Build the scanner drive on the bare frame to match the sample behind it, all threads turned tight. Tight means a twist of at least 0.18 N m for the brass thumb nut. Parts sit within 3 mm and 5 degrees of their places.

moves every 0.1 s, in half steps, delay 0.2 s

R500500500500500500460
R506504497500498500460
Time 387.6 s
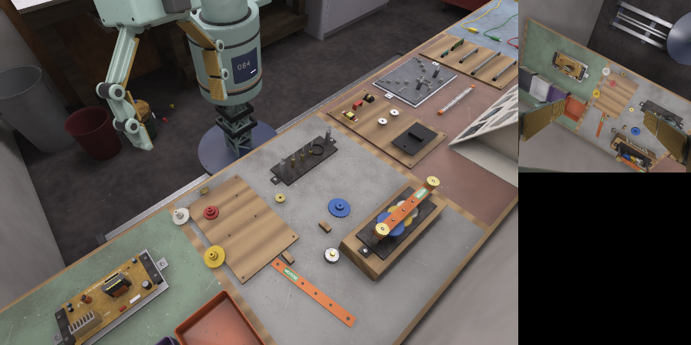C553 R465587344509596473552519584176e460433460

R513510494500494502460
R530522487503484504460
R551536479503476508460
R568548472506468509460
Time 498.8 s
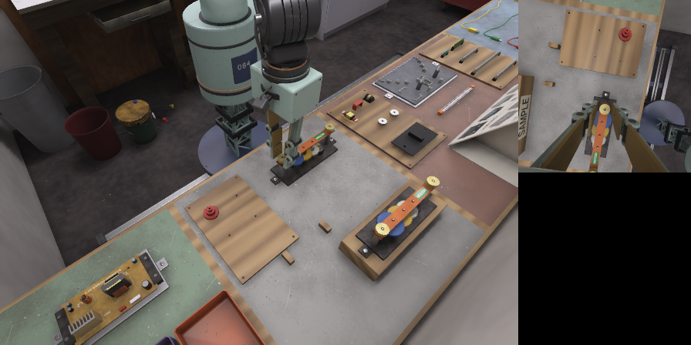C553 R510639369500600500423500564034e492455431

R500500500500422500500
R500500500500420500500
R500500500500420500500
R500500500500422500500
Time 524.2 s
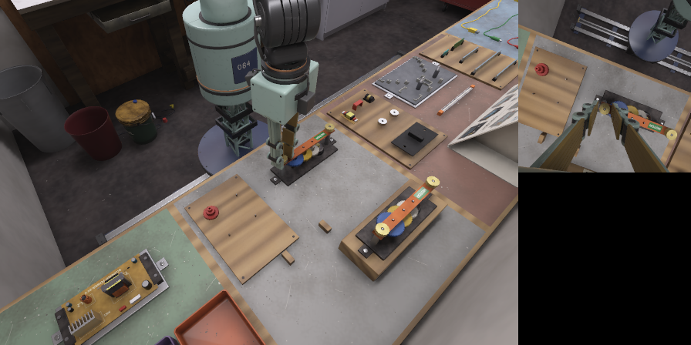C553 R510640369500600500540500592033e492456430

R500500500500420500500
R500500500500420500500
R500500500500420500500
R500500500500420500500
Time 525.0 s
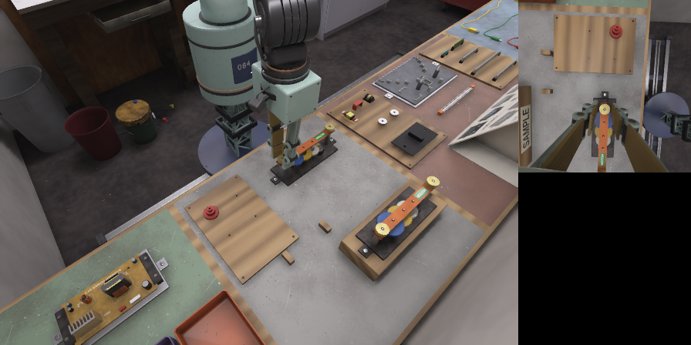C553 R510640369500600500426500567033e492456430

R500500500500420500500
R500500500500420500500
R500500500500422500500
R500500500500422500500
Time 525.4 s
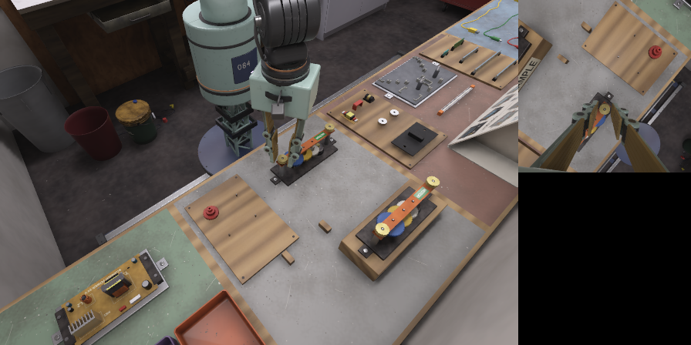C553 R510640369500600500401500512033e492456430

R500500500500420500500
R500500500500420500500
R500500500500420500500
R500500500500420500500
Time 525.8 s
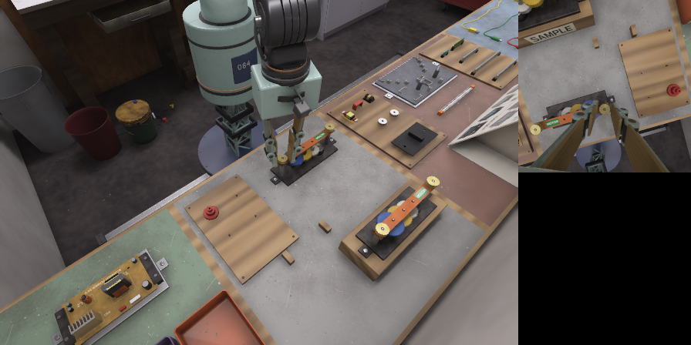C553 R510640369500600500408500460033e492456430

R500500500500420500500
R500500500500420500500
R500500500500420500500
R500500500500420500500
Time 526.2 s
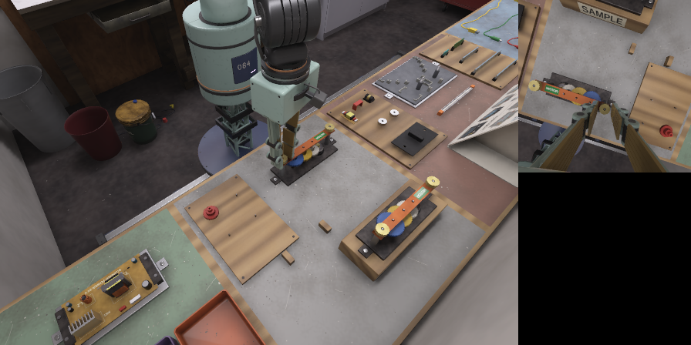C553 R510640369500600500449500414033e492456430

R500500500500420500500
R500500500500420500500
R500500500500420500500
R500500500500422500500
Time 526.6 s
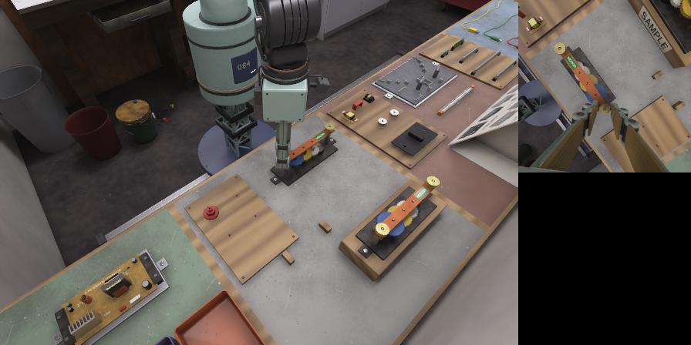C553 R510640370500600500509500400033e492456430

R500500500500422500500
R500500500500420500500
R500500500500420500500
R500500500500432500500
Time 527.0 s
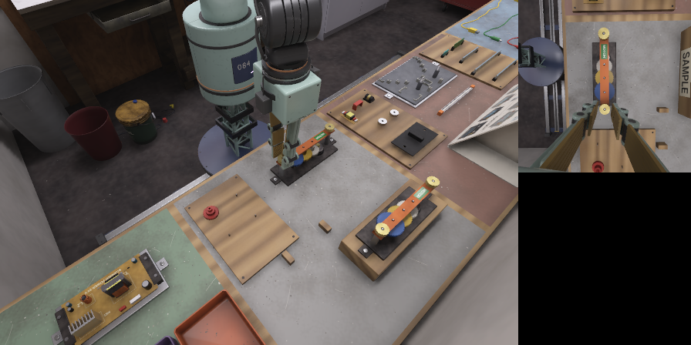C553 R510640370500600500564500423033e492456430

R500500500500464498500
hold
hold
hold
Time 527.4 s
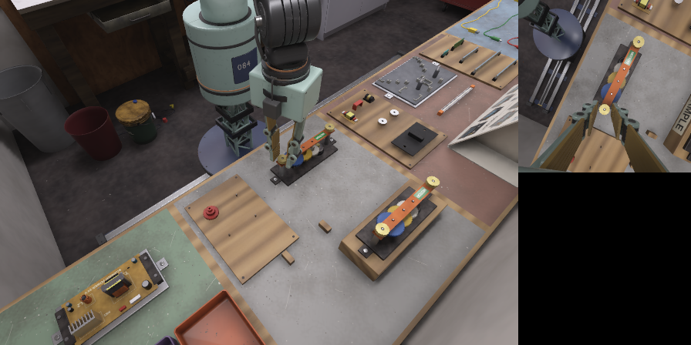C553 R509640369500600500585500447033e492456430

R500500500500500502481
hold
hold
hold
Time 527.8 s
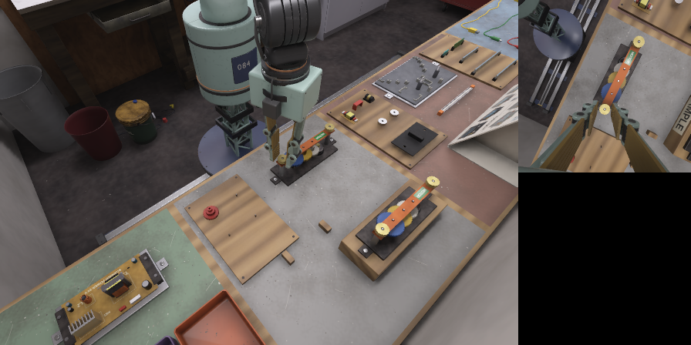C553 R510640370500600500585501447024e492456430

hold
hold
R500500500500512498500
R500500500500542498500
R500500498500568500500
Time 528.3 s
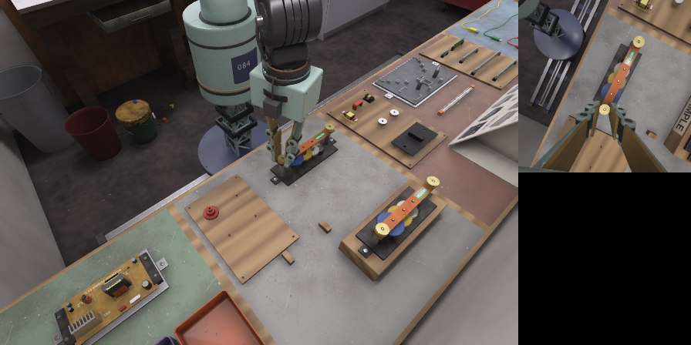C553 R510640370500600500583500444023e492456430

R500500498500576502500
R500500500498574502500
R500500500498574500500
R500500500500576500500
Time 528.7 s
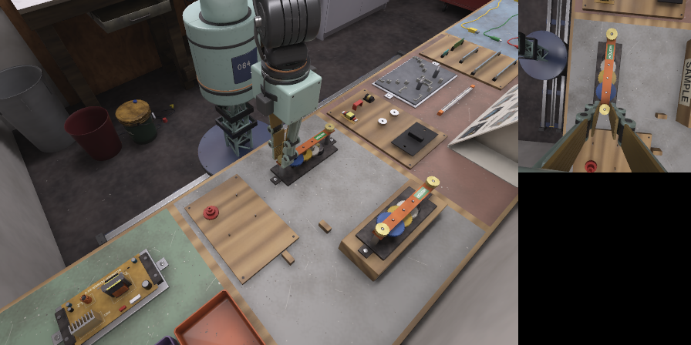C553 R510640370500600500548500412023e492456430

R500500500502576498500
R500500500500576498500
R500500500500576500500
R500500500500576502500
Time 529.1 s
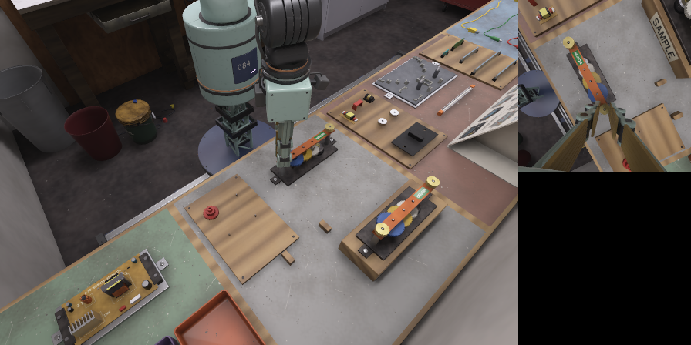C553 R510640369500600500492500400023e491456430

R500500500500574500500
R500500500500574498500
R500500500500576500500
R500500500500576500500
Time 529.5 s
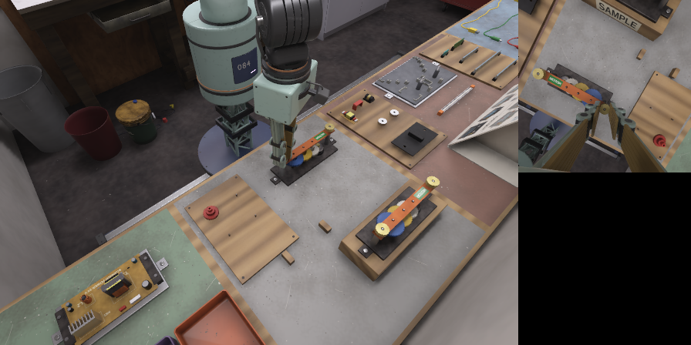C553 R510640369500600500439500421023e492456430

R500500500500576500500
R500500500500576500500
R500500500500574500500
R500500500500574500500
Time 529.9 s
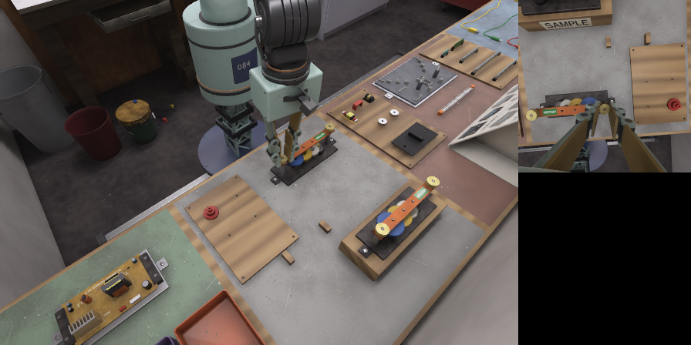C553 R510640369500600500403500475023e492456430

R500500500500576500500
R500500500500576500500
R500500500500576500500
R500500500500576500500
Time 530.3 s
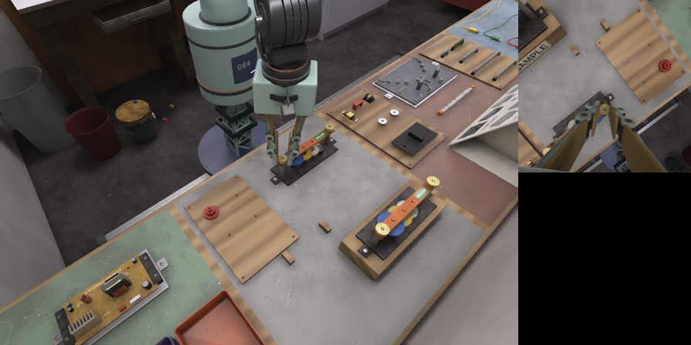C553 R510640369500600500405500532023e492456430

R500500500500576500500
R500500500500578500500
R500500500500578500500
R500500500500578500500
